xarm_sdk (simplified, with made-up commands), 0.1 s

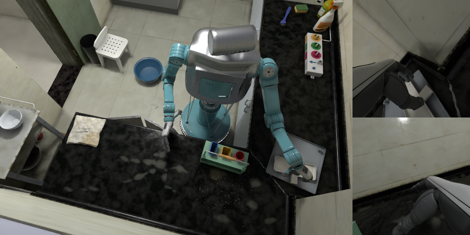R 491 -174 136, 58 66 -47, 81 -55 23, 96, tips 15 -12 123, 21 106 124, 4 106 125. L 536 528 139, 0 5 -100, -23 -97 -5, 55, tips 15 -12 124, 21 -82 125, 4 -82 126. Base. Camera 898 -67 1449, -40 -10 -91, -21 98 -1
right.set_servo_cartesian([491.4, -174.3, 135.5, 154.3, -58.7, 78.2])
right.set_gripper_position(850)
right.move_thumb(15.0, -12.0, 123.1)
right.move_index(21.2, 105.6, 124.3)
right.move_middle(4.0, 106.3, 125.3)
left.set_servo_cartesian([536.1, 527.7, 139.4, -177.2, 0.5, -13.5])
left.set_gripper_position(489)
left.move_thumb(15.2, -11.7, 124.0)
left.move_index(21.0, -81.9, 125.4)
left.move_middle(4.5, -81.9, 125.5)
base.move(0.0, 0.0, 0.0)

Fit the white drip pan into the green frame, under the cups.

right.set_servo_cartesian([491.5, -174.4, 135.4, 154.3, -58.7, 78.2])
left.set_servo_cartesian([537.1, 556.1, 106.4, -179.7, 3.5, -5.6])
left.set_gripper_position(487)
left.move_thumb(15.3, -11.6, 124.0)
left.move_index(21.0, -81.3, 125.4)
left.move_middle(4.5, -82.0, 125.5)
base.move(0.0, -0.2, 0.0)
